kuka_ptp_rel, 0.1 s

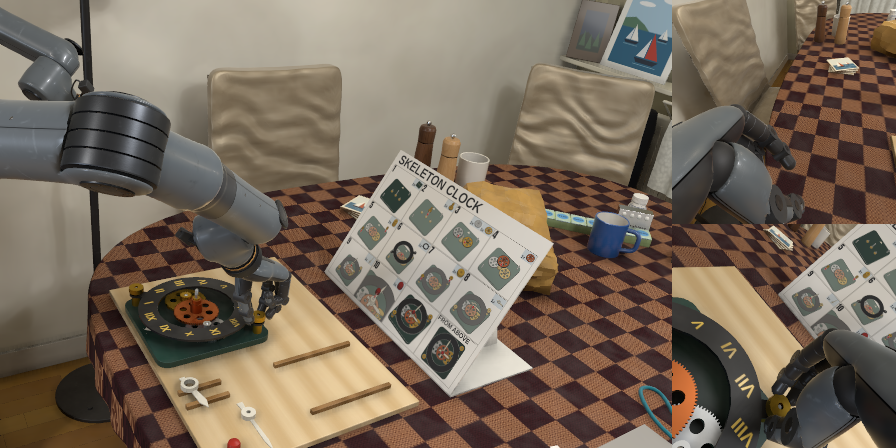R joints 89 84 -115 104 -114 22 -135, 543 -273 66, 1 -2 -100, 97 22 0, 20, tips 17 28 123, 25 64 125, 6 64 125, -13 40 67. L joints 75 94 -83 131 -127 46 -65, 496 167 175, 18 -51 -84, -87 -48 10, 13, tips 16 -26 123, 25 -67 125, 6 -43 74, -13 -40 67. Torso joints 618. Base. Camera -12 -1092 736, 59 68 -44, 79 -61 11

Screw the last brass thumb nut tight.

R: PTP_REL {A1 -0.63, A2 0.08, A3 1.41, A4 0.93, A5 -3.36, A6 2.27, A7 5.03}
R: GRIP(14.2)
R: SET_thumb({thumb_x 0.0, thumb_y 1.9, thumb_z -0.9})
R: SET_index({index_x -0.1, index_y -4.6, index_z -0.9})
R: SET_middle({middle_x 0.0, middle_y 2.3, middle_z -0.9})
L: GRIP(13.5)
